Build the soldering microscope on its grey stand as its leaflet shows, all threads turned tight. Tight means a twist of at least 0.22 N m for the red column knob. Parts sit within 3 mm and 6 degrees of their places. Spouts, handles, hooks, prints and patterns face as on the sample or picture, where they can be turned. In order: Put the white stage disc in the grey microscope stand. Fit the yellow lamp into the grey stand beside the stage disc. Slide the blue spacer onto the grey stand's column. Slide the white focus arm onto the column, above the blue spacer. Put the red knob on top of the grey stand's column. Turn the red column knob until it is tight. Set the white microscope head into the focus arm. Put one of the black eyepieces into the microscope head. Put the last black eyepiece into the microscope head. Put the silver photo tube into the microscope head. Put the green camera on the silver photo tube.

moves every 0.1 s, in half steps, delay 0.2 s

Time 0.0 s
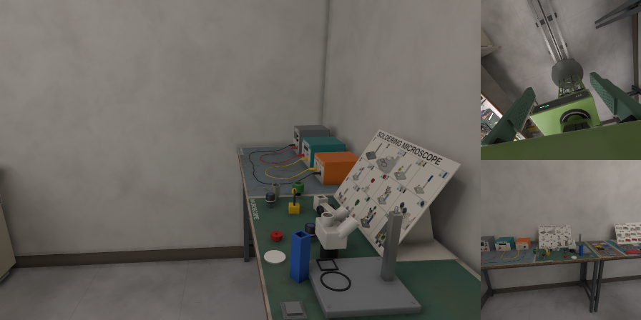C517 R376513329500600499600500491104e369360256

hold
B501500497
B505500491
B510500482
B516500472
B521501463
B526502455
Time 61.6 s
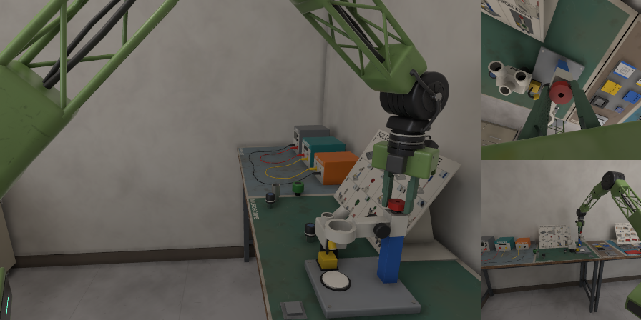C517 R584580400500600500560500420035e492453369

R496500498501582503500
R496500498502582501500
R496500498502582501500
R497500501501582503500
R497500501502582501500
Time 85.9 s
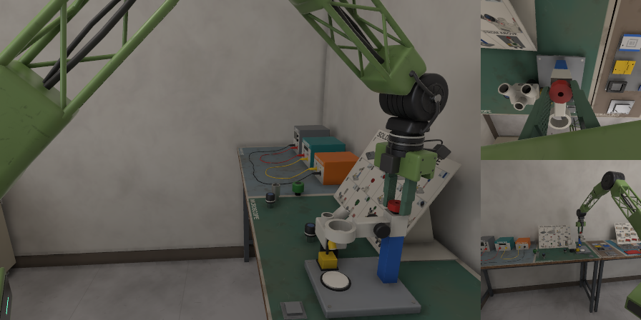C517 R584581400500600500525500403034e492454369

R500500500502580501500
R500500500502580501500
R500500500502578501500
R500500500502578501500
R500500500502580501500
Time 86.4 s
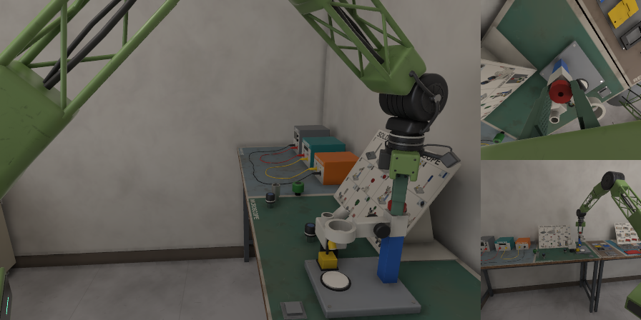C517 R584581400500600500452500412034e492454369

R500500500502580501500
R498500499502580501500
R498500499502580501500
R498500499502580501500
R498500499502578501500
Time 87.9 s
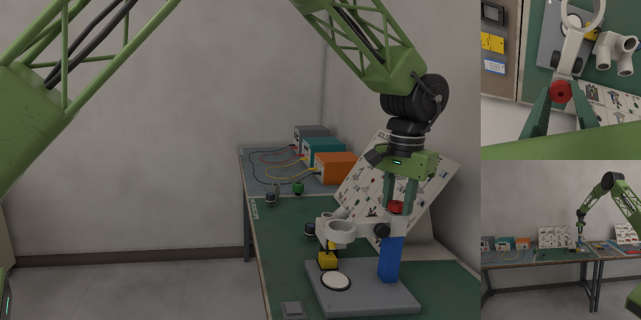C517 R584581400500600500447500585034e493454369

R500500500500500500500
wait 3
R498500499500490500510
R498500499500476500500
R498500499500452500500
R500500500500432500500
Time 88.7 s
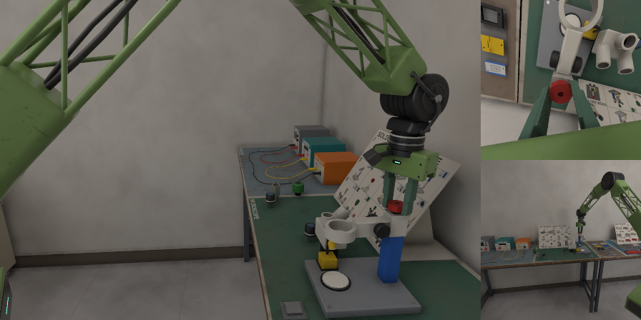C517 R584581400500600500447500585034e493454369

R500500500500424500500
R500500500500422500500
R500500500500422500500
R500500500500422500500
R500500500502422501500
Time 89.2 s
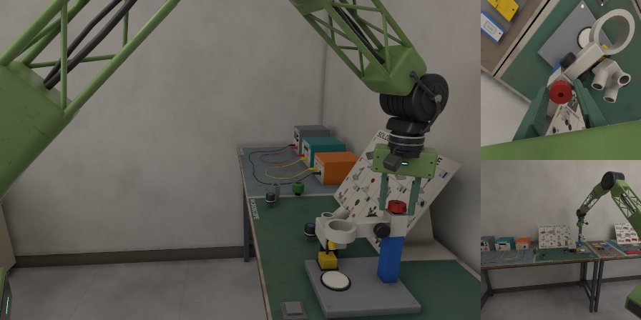C517 R584581400500600500408500539044e492454369

R500500500502422501500
R500500500500422500500
R499500502501422498500
R500500500501422498500
R501500498500422500500
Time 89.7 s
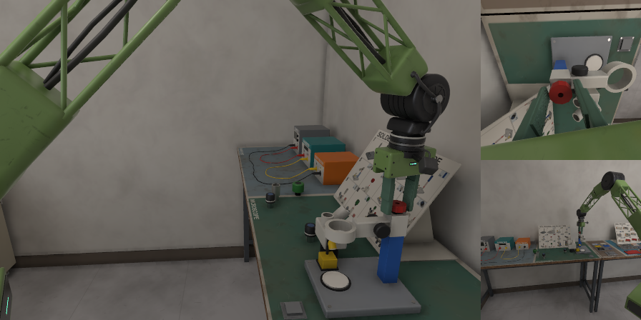C517 R584581400500600500406500466044e493454369

R500500500500422500500
R500500500500422500500
R500500500498422499500
R500502500498422499500
R499500502500422500500
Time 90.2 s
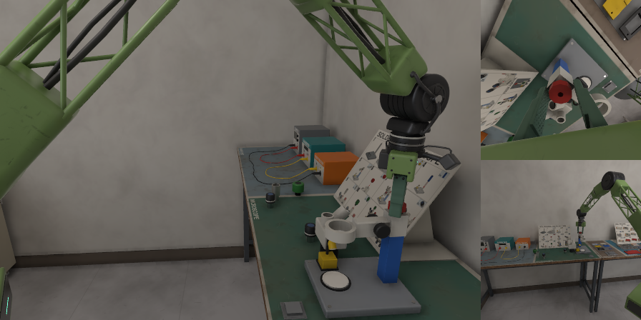C517 R584581400500600501454501411044e492454368

R500498500500422500500
R500500500500422500500
R500500500500424500500
R500500500500438500500
R500500500500454500500
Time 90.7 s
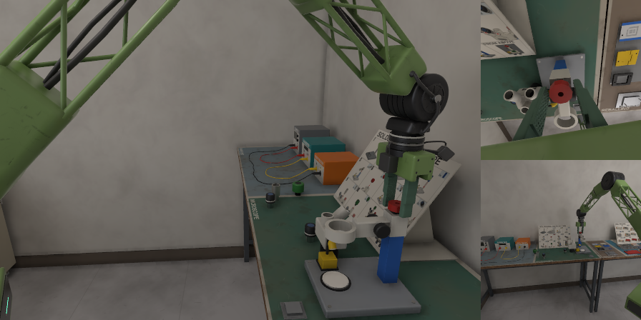C517 R584581400500600500526500403044e492454369

R500500500500474500500
hold
hold
R500500500500510500478
R500500500500524500500
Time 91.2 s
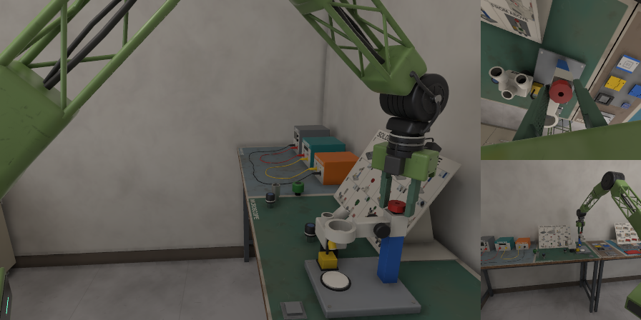C517 R584581400500600500559500419044e492454369

R500500500500546500500
R500500500500566500500
R500500500500576500500
R500500500500578500500
R500500500500576500500
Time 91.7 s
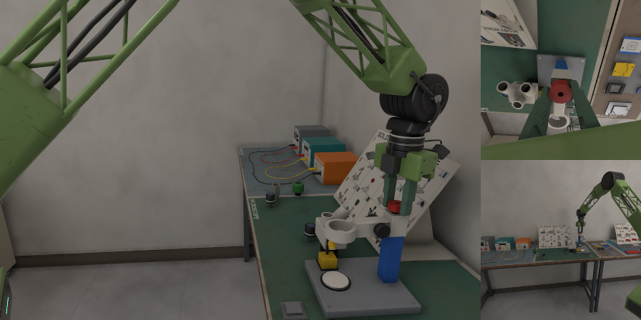C517 R584581400500600500530500404034e492454369

R500500500500576500500
R500500500500576500500
R500500500500574500500
R500500500502560501500
R500500500502546501500
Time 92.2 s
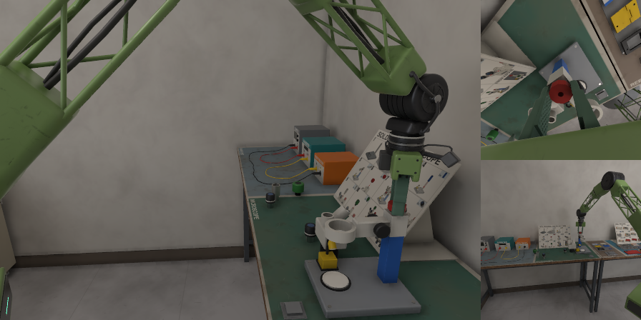C517 R584581400500600500458500409034e492454369

R500500500500536500500
R500500500500532500500
R498500499502532501500
R498500499502532501500
R498500499500530500500
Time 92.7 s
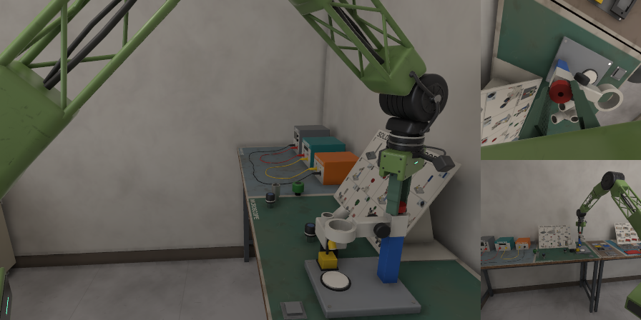C517 R584581400500600500424500435034e492454369

R498500499500528500500
R498500499502524501500
R498500499502518501500
R498500499500510500500
hold
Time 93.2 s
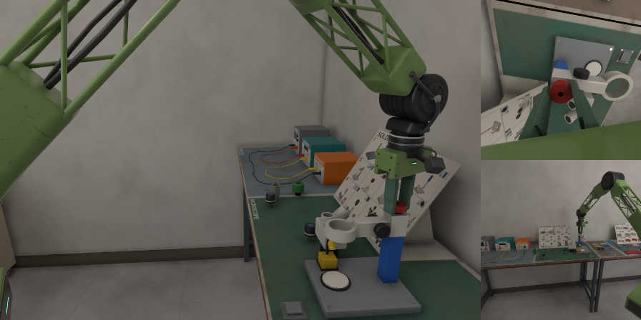C517 R584581400500600500409500459034e492454369

hold
R498500499502510501500
R498500499502520501500
R498500499500524500500
R498500499500526500500
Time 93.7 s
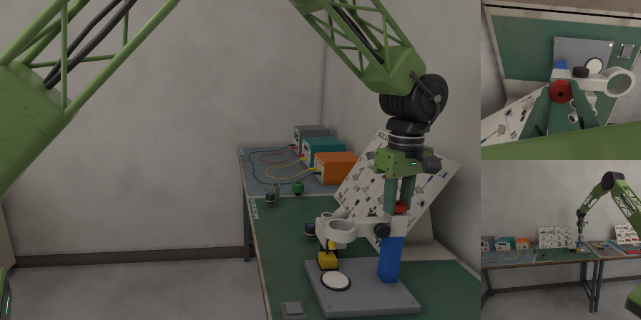C517 R584581400500600500406500466034e492454369

R498500499502526501500
R498500499502526501500
R498500499502526501500
R498500499502526501500
R498500499502522501500
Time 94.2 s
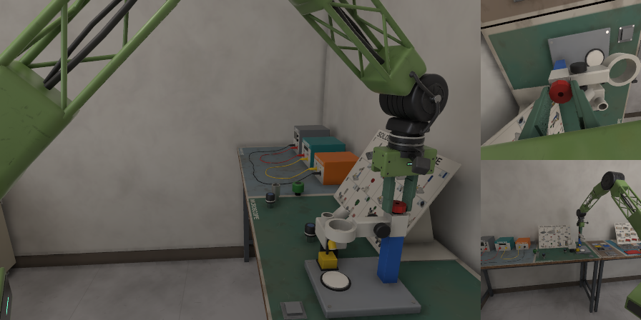C517 R584581400500600500401500490034e492454369

R498500499500516500500
hold
R498500499502502501500
hold
hold
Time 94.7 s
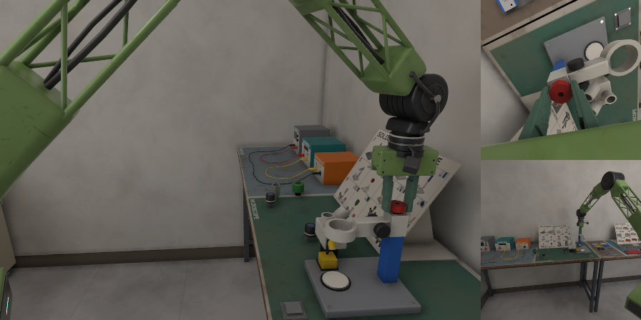C517 R584581400500600500400500507034e492454369

R498500499500510500500
R498500499500520500500
R498500499502524501500
R498500499502526501500
R498500499502526501500
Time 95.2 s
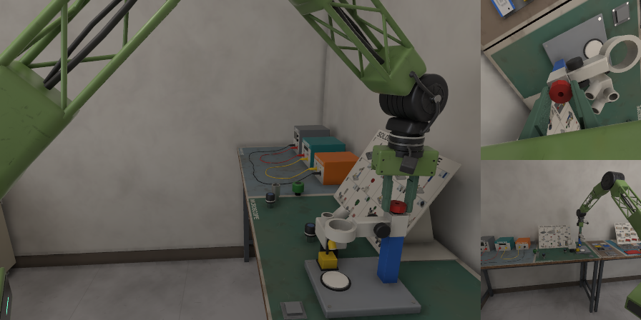C517 R584581400500600500401500515034e492454369

R498500499502526501500
R498500499502528501500
R498500499502528501500
R498500499502522501500
R498500499500516500500
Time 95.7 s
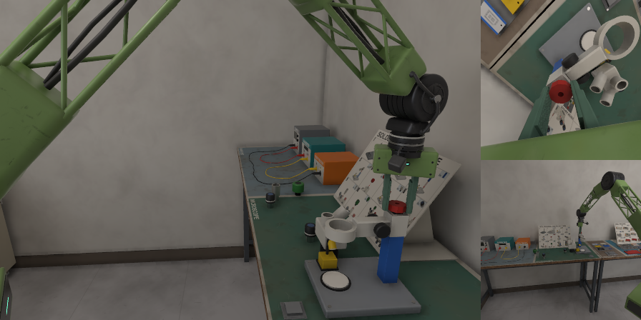C517 R584581400500600500408500539034e492454369

R498500499500510500500
hold
hold
R498500499500492500500
R498500499500482500500
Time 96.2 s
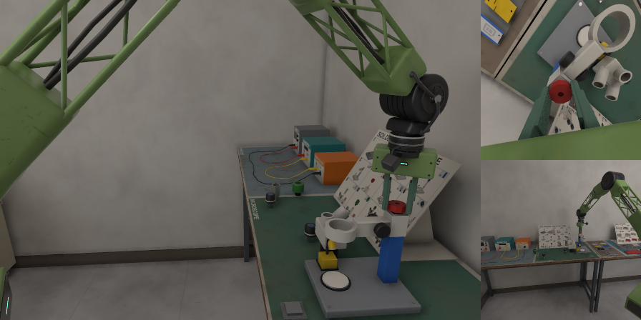C517 R584581400500600500413500549034e492454369

R498500499500468500500
R498500499500458500500
R498500499500456500500
R498500499500458500500
R498500499500468500500
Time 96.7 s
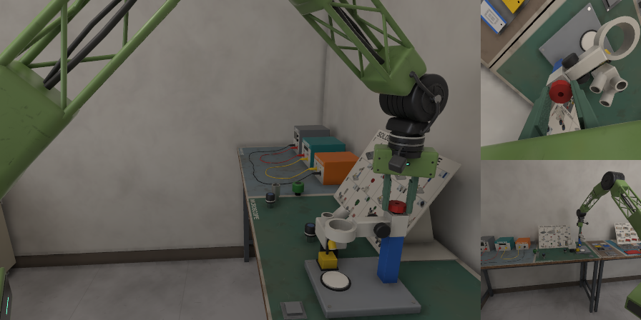C517 R584581400500600500405500531034e492454369

R498500499500480500500
hold
R498500499500496500500
hold
hold
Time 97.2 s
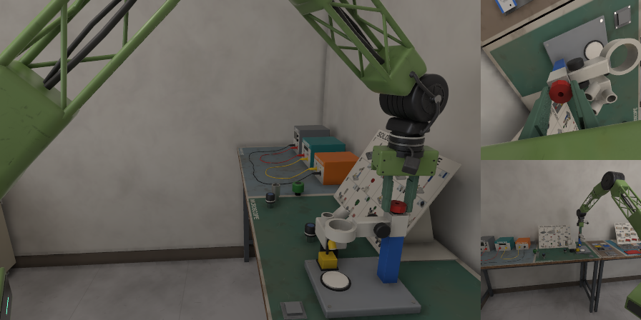C517 R584581400500600500400500508034e492454369

R498500499500490500500
R498500499500478500500
R498500499500458500500
R498500499500442500500
R498500499500436500500
